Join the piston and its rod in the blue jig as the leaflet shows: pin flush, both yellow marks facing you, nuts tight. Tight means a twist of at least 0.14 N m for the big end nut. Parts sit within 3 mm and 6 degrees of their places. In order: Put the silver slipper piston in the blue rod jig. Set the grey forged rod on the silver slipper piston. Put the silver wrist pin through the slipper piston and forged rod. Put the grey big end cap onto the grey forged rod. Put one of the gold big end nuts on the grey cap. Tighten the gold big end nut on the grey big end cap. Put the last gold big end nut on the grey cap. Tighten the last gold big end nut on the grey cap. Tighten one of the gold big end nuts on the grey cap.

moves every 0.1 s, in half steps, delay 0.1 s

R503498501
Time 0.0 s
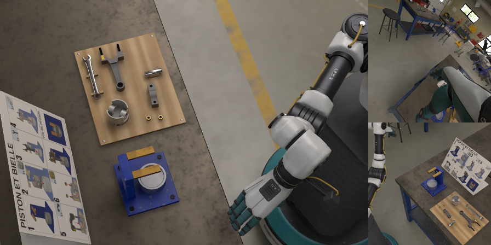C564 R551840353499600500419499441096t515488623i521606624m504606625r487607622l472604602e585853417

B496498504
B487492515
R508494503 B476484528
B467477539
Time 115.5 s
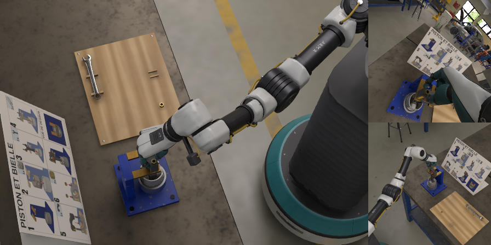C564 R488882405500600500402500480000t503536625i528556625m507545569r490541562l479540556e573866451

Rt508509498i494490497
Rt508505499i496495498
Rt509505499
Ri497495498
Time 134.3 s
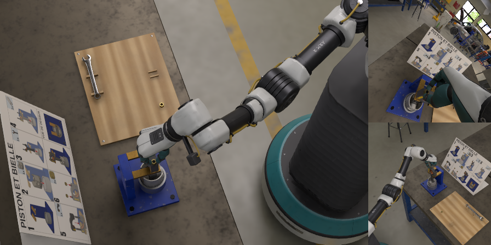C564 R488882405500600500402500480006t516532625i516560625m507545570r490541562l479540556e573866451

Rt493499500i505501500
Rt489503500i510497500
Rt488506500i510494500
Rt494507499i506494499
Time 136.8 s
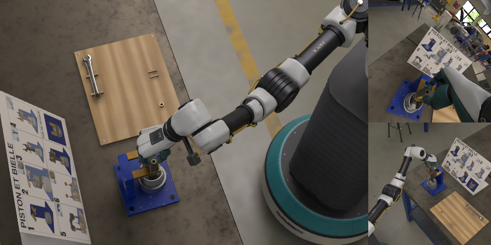C564 R488882405500600500402500480009t516530625i516562625m507545571r490541563l479540556e573866451

Ri500501500m500499504r500499503l500499503
hold
Rt499507499i500497500m499499503r500500503l500499503
hold
Rt500506500
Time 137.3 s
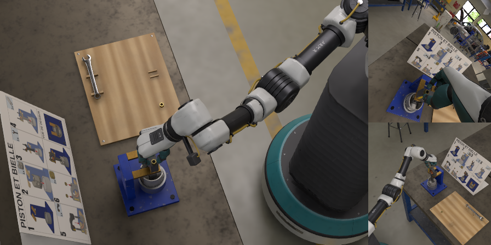C564 R488882405500600500402500480004t515533625i516561625m506543574r490540566l479539560e573866451

Rt500499500i500496500
Rt500499500
Rt500502499i500499500
Rt501509498i501497499m500500499r500500499l500500499
Rt501513497i501494498m500500497r500500497l501500497
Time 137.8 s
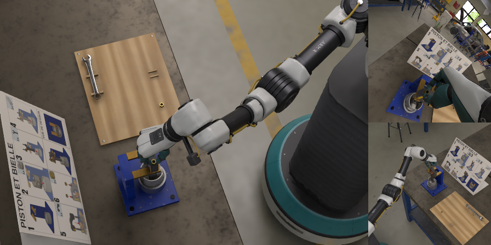C564 R488882405500600500402500480002t515534625i516559625m506543574r490541566l479539560e573866451

hold
Ri501493497m500500497r500500497
Ri501492497m500500497r500500497l501500497
Rm500500497
Ri501493498m500500497r499500497
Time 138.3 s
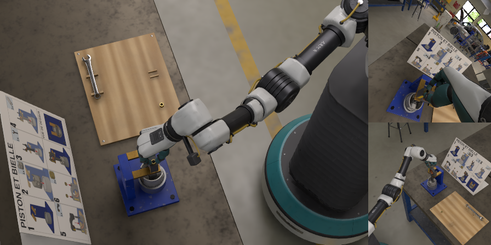C564 R488882405500600500402500480001t515535625i516559625m506544570r491540562l480539555e573866451

Rm500500497r499500497l500500498
hold
Rm500500497r500501497l500501498
hold
Rm500500497r500501498l500501499
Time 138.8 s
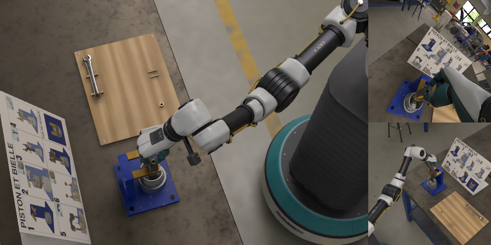C564 R488882405500600500402500480001t515536625i516559625m506544564r490541557l479540552e573866451

hold
hold
Rm500501498r500501499l500501499
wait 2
Rt501505498i501495498m500499502r500499501l500499501
Rt500496500i500504500m500499503r500499502l500499502
Rt499495500i501505500m500499504r500499503l501499503
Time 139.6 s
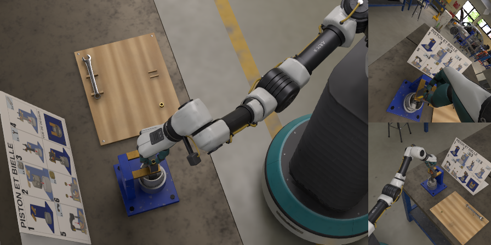C564 R488882405500600500402500480004t515534625i516560625m506544565r490541558l478540553e573866451

Rt495497500i504503500m500500503r500500503
Rt491501500i508499500l501500502
Rt489505500i510496500m500500502r500500502l500500502
Rt492507500i507494500
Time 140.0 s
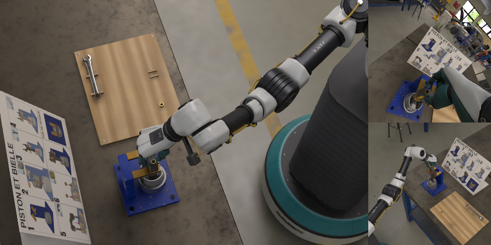C564 R488882405500600500402500480003t505534625i526560625m506544568r490541561l479540555e573866451

Rt499508500i502494500m500500502
Rt505509499i497491498r500500501
Rt509510498i495490497l500500501
Rt509506499i496494498
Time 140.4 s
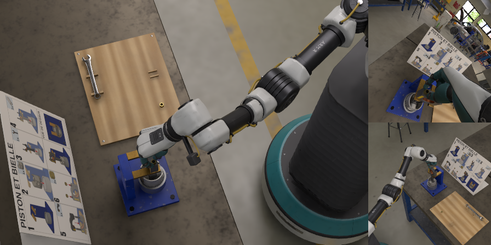C564 R488882405500600500402500480000t505540625i525554625m506544569r490541562l478540556e573866451

Rm500500501
Rt509505499i497495498r500500501
Rt509506499i497495498
Rt510507498i496494497
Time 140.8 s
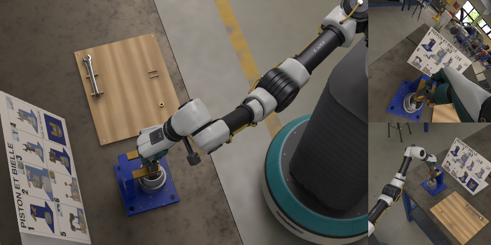C564 R488882405500600500402500480000t507538625i522555625m506544570r490541563l478540557e573866451

Ri496494497
Rt510508497
Rt510509497i498492497
hold
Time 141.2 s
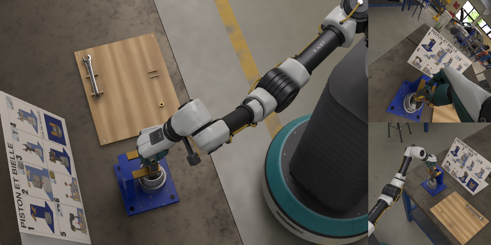C564 R488882404500600500402500480000t509536624i518557625m506544570r490541563l478540557e573866451

Rt507499500i498502500
Rt506496500i498505500
Rt505495500i498506500l501500501
Rt500497500i502504500
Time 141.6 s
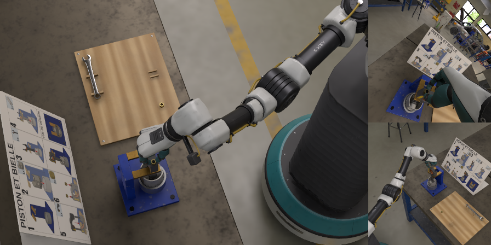C564 R488882405500600500402500480005t515533625i516561625m506544570r490541563l478540557e573866451

Rt493500500i507501500
Rt489504500i511497500
Rt489506500i510494500
Rt495507500i504493500
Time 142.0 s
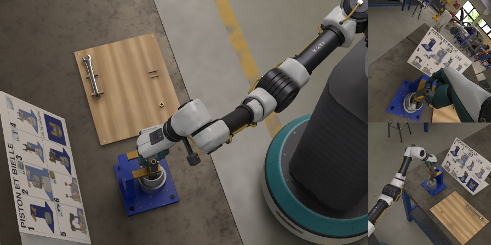C564 R488882405500600500402500480003t505534625i526560625m506544570r490541563l479540558e573866451

Rt502508500i498492499
Rt508510499i495490498
Rt510507499i495493498
hold
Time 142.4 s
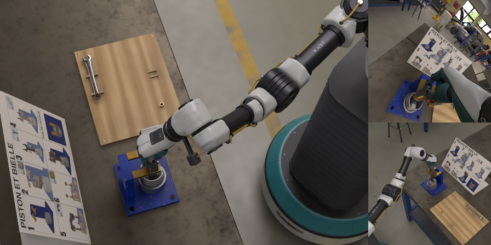C564 R488882405500600500402500480000t506539625i524555626m506544570r490541563l479540558e573866451

Rt509506499
Ri497494497
Rt510507498i497494497
Rt510508497i496494497
Rt510508497
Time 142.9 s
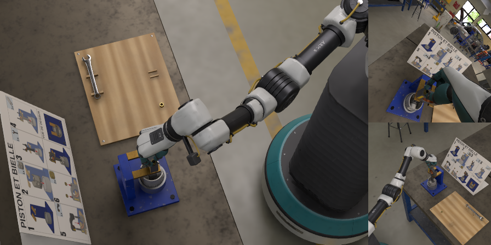C564 R488882405500600500402500480000t509537625i520557625m506544570r490541563l479540558e573866451

Rt510509497i497493497
hold
Rt504497501i497504501
Rt502493501i498507501
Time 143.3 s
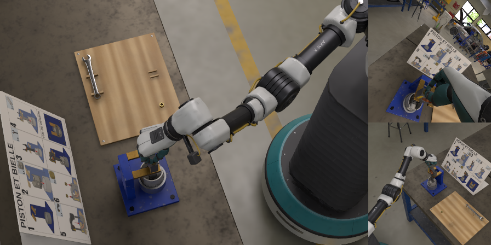C564 R488881405500600500402500480000t514539624i517554624m506544570r490541563l479540558e573866451

Rt503491501i499509501
Rt500494500i500509501
Rt495498500i505506501
Rt490502500i509499500
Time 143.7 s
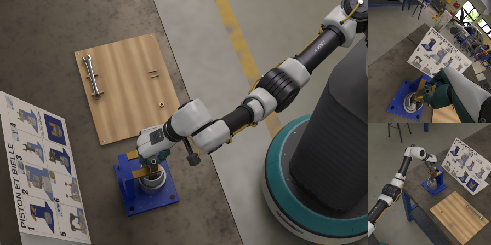C564 R488883404500600500402500480007t514531625i517563625m506544570r490541563l479540558e573866451

Rt488505500i510495500
Rt493507500i507494500
Rt500508499i501493499
Rt506510499i496491498
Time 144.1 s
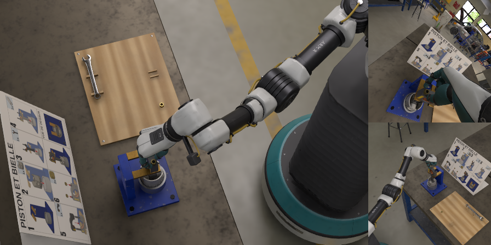C564 R488882405500600500402500480000t504538625i527557625m506544570r490541563l479540558e573866451

Rt509510499i495490498
Rt509506500i496494499
hold
Rt508506499
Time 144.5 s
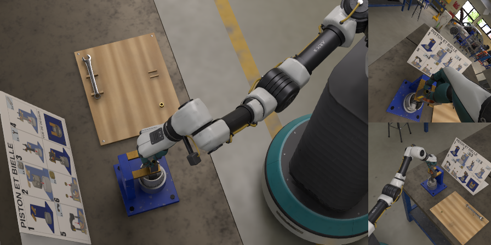C564 R488882405500600500402500480000t507538625i523555626m506544570r490541563l479540558e573866451

Rt508507498i497494497
Rt509507498i497494497
Ri497494497
Rt509508497i497494497
hold
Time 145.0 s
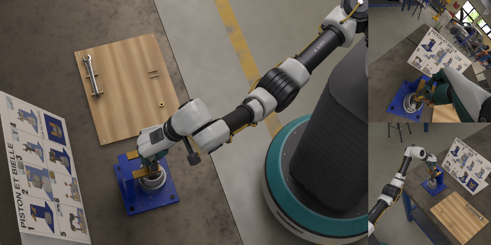C564 R488882405500600500402500480000t510538625i520554624m506544570r490541563l479540558e573866451

hold
Rt500495501i499505501
Rt499492501i500508501
Ri501509501
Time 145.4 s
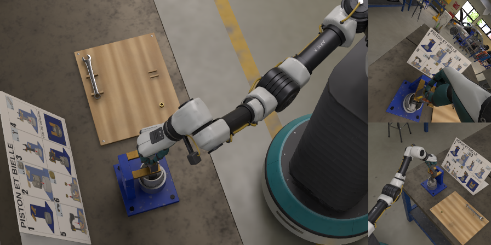C564 R488882405500600500402500480000t512536625i518557624m506544570r490541563l479540558e573866451

Rt497496500i503505501
Rt494501500i506500500
Rt492504500i508496500
Rt493505500i506495500
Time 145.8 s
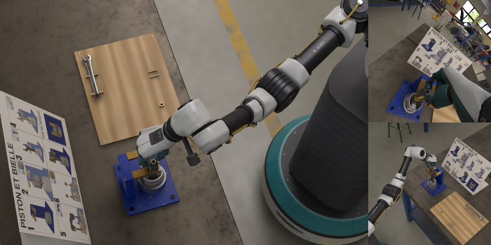C564 R488882405500600500402500480004t506533625i524561625m506544570r490541563l479540558e573866451

Rt499506500i502494500
Rt505509499i497492498
Rt509510498i495490497
Rt510507499i496493498
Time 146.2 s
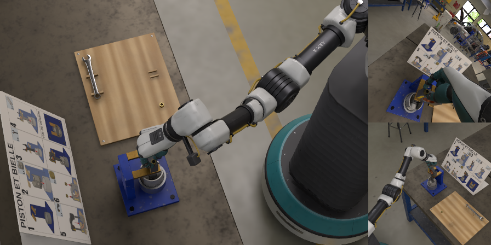C564 R488882405500600500402500480000t505539625i525554625m506544570r490541563l479540558e573866451

hold
Ri497494498
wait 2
Rt508507499i498494498
hold
Rt508507498
Ri498494497
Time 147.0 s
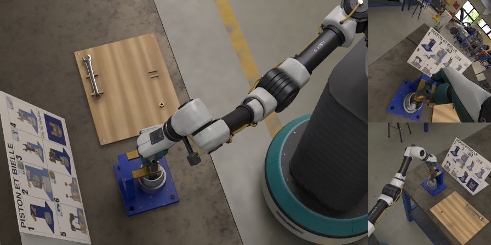C564 R488882405500600500402500480000t508538625i522556626m506544570r490541563l479540558e573866451

Rt501500500i500501500
Rt499498500i502503500
Rt498497500i503504500
Rt498498500
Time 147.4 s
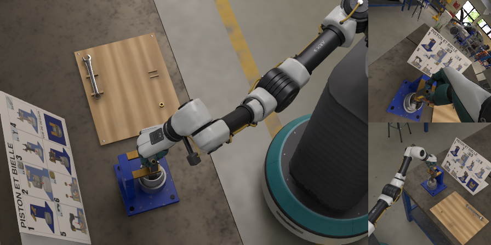C564 R488883405500600500402500480001t506535625i524559625m506544570r490541563l479540558e573866451

Rt497500500i503501500
Rt497502500i503499500
Rt497503500i503498500
Rt500504500i501496500
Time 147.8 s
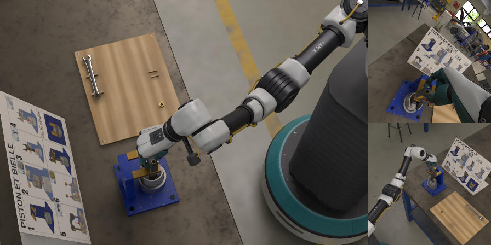C564 R488882405500600500402500480000t503536625i527559625m506544570r490541563l479540558e573866451

Rt504506500i498494499
Rt508509499i495491498
Rt509509498i495491497
Rt509506499i496494498
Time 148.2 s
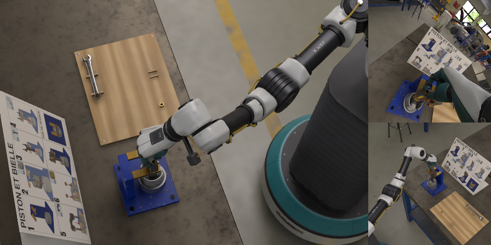C564 R488882405500600500402500480000t505539625i525554625m506544570r490541563l479540558e573866451

hold
Ri497494498
Ri498494498
hold
Ri499494498
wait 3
Rt504507499
Rt500502500i502499499
Rt497498499i504503499
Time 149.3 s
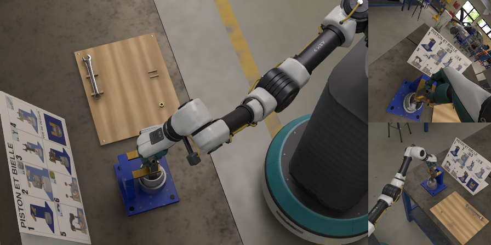C564 R488882405500600500402500480000t505539625i524555626m506544570r490541563l479540558e573866451

Rt499497500i503504500
Rt502495500i498506500
Rt507494500i493506500
Rt510495500i491504500
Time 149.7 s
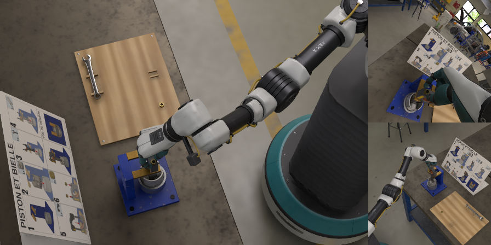C564 R488882404500600500402500480005t508533625i522562625m506544570r490541563l479540558e573866451

Rt499500500i501500500
Rt501499500i498500500m500500502r500500501
Rt504498499i496500500m500500504r500500502l500500502
Rt506498499
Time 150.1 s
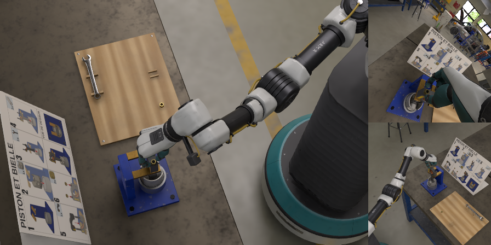C564 R488882405500600500402500480007t513532625i518563625m506544573r490541565l479540559e573866451

R503488501t504498499i496501500r500500502
R504474500t501499500r500499501l500499501
R509468516t500497500i499503500
R518476545498504501500
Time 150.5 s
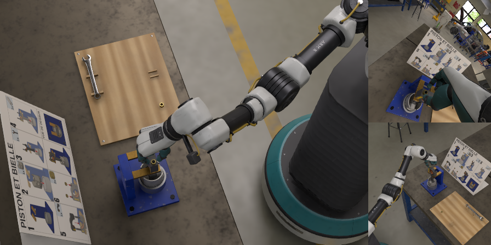C564 R489879405500600500402500480009t515530624i515564625m506544574r490540566l479539560e573865451

R527498573496510500500t500498500i500502500
R533518588493512499500
R534532594494512496500
R532536595496510495500
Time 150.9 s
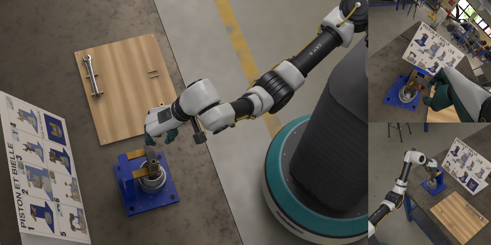C564 R494882422500600495401500488012t515528624i515566625m506544574r490540566l479539560e572884459

R529540594497510497500
R523546594497508499500
R516552588499506498500
R508558585
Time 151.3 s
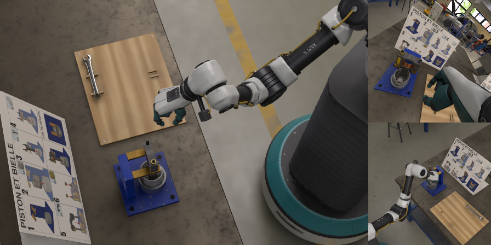C564 R499894443501600493400501494012t515528624i515566625m506544574r490540566l479539560e571900476

R503564581
R497566577502498499500
R491570573504494500500
R487572568505492502500
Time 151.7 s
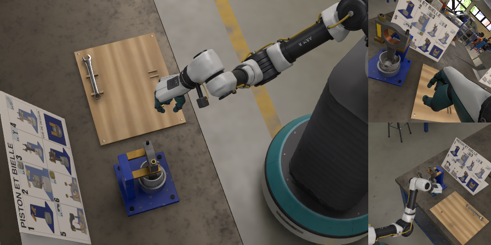C564 R498907458501600495400501492012t515528624i515566625m506544574r490540566l479539560e571909500

R484574567505492502500
R483572565505494502500
R484566561505494502500
R489552548503494501500
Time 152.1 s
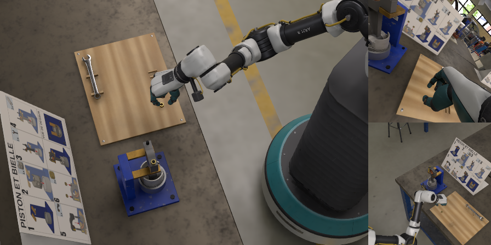C564 R494923471500600499401500487012t515528624i515566625m506544574r490540566l479539560e574911522

R492536533503496501500
R497520519
R499510509
R501502504
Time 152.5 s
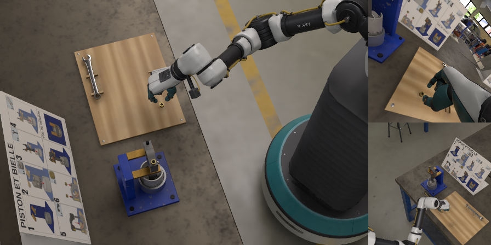C564 R493929477500600500401500485012t515528624i515566625m506544574r490540566l479539560e575910529

hold
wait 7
R500496500
hold
hold
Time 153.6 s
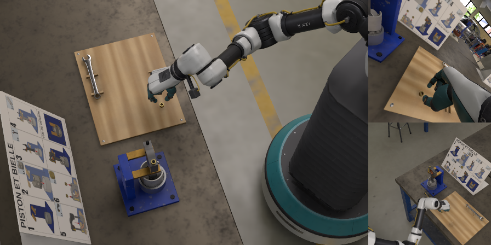C564 R492929477500600500401500485012t515528624i515566625m506544574r490540566l479539560e575909529

hold
R504510499
R506524498
R506528498500502500500
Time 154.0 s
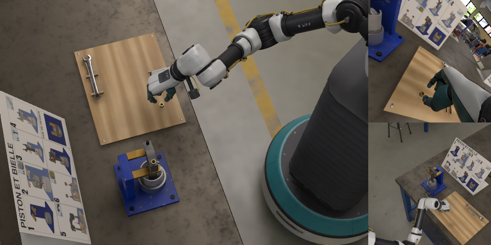C564 R493933476500600500401500485012t515528624i515566625m506544574r490540566l479539560e576911528

R504520500
R504512500
R503508501
hold
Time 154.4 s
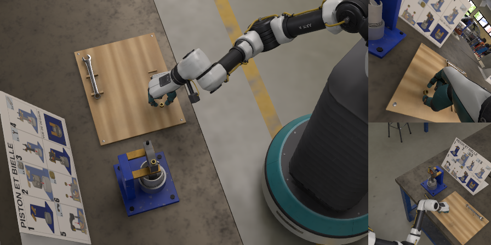C564 R493936476500600500401500486012t515528624i515566625m506544574r490540566l479539560e578912528

R502500499
hold
Rt500505500i500496500
hold
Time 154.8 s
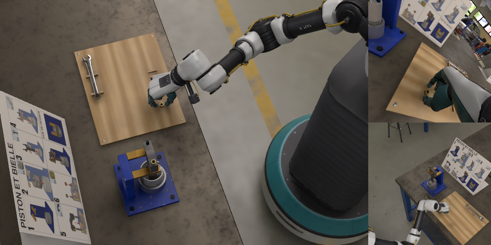C564 R493936476500600500401500486009t515530624i515564625m506544574r490540566l479539560e578913528

Ri500496500
Rt500504500i500495500
Rt500504500
Ri500495500
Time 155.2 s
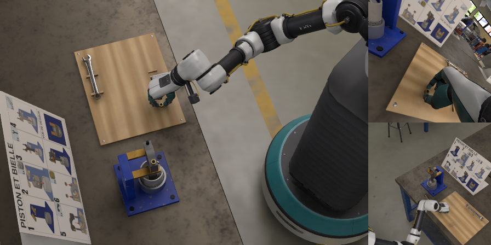C564 R493936476500600500401500486003t515534624i515560626m506544574r490540566l479539560e578913528

Rt500501499i500498499
Rt501505498i501494498m500500499r500500499l500501498
Rt501508497i501492497m500500497r500500497l501500497
hold
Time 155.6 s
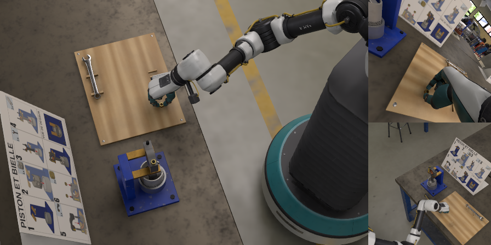C564 R493936476500600500401500486002t515535624i516558625m506544572r490540564l479539558e578913528

Rm500500497r500500497l501501497
Rm500500497r500500497l501500497
Rm500500497
Rm500500497r500500497l500500498
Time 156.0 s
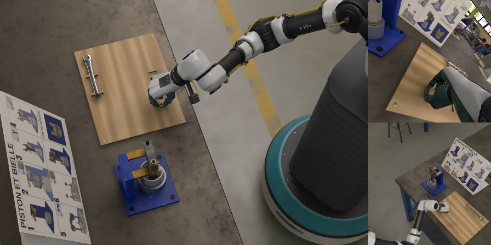C564 R493936476500600500401500486002t515535624i516559625m506544568r491540560l479539554e578913528

hold
R502490499m500500497r500500497l500500498
R502482499
R502470499m500500497r499501498l500501498
R503458497
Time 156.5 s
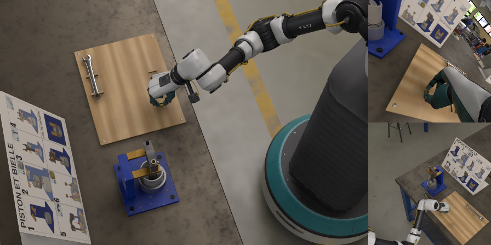C564 R493933476500600500401500486002t515535624i516559625m506545566r491540558l479540552e577912528

R501444482m500500497
R498430462500498500500r500502499l500501499
R495422446500496500500
R492418438
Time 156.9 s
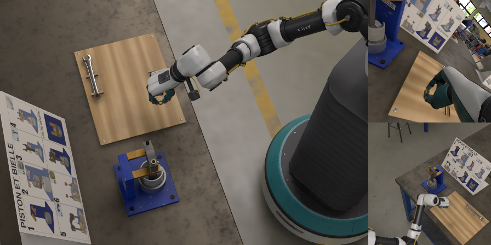C564 R491918468500600500401500484002t515535624i516559625m507545563r490542556l478541551e572910517

R493416436500496500500
R493418436
R494418438501496502500
R493416436501496502500
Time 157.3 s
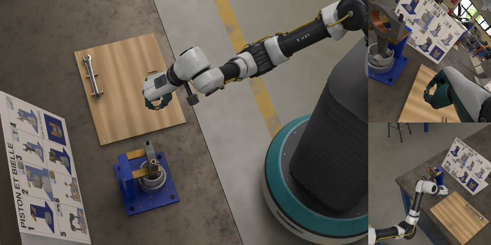C564 R489904456500600500402500482002t515535624i516559625m507545563r490542556l478541551e568904494

R493416436500496500500
R493416434500496500500
R493418436
R495418435501496502500
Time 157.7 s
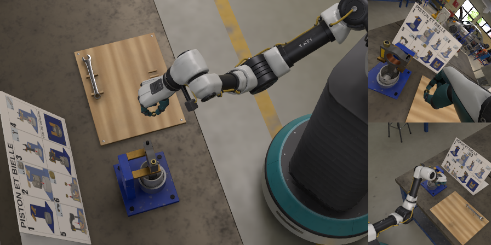C564 R487887442500600500402500480002t515535624i516559625m507545563r490542556l478541551e565890475

R495420433
R494430431501496502500
R493454429
R494484427
